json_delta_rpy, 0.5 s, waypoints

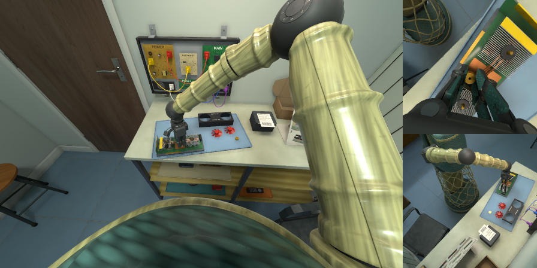R 568 270 71, 0 0 -100, 73 69 0, 20. Camera 127 21 680, 65 18 -74, 27 -96 0

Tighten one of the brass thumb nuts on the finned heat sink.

{"arm": {"position": {"x": -0.5, "y": -0.2, "z": 0.7}, "rotation": {"roll": 0.1, "pitch": 0.2, "yaw": 23.0}, "grip": 0.31}}
